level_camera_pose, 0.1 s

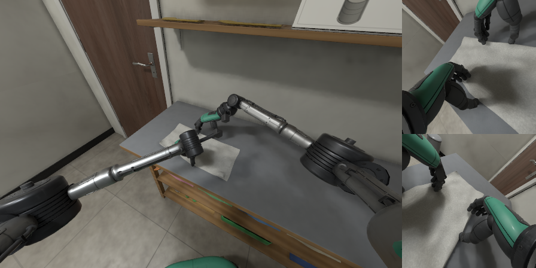R 33 451 491, -7 100 -5, -93 -4 36, 62, tips 15 8 124, 21 85 125, 4 86 125, -12 86 122, -27 88 109. L -43 465 357, 7 100 2, 48 -1 -88, 61, tips 15 -8 124, 21 -85 125, 4 -84 125, -13 -86 122, -28 -88 109. Base. Head -9 34. Camera 1282, 2 68 74, 100 -2 0
R508613373493600495407496536062t500500500i500500500m500500500r500500500l500500500 L489616339507600502548499412061t500500500i500500500m500500500r500500500l500500500 B500500500 E500500

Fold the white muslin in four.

R508613373493600495407496536063 L490617341508600502548498412063t500501500m501499501 E499500
